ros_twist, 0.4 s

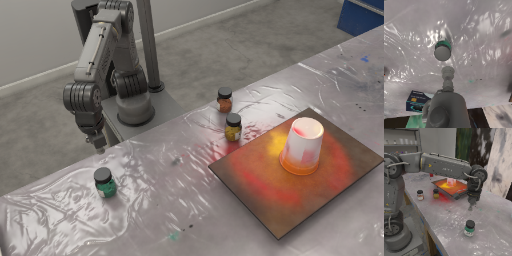R 428 -243 1079, 0 0 -100, 0 100 0, 40. Base. Camera 1137 -348 1812, -62 35 -70, 53 85 -4

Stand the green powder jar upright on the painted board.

twist: {linear: {x: -0.002, y: -0.037, z: -0.049}, angular: {x: 0.00, y: 0.00, z: 0.00}}
gripper: {position: 0.040}
cmd_vel: {linear: {x: 0.000, y: 0.000}, angular: {z: 0.000}}
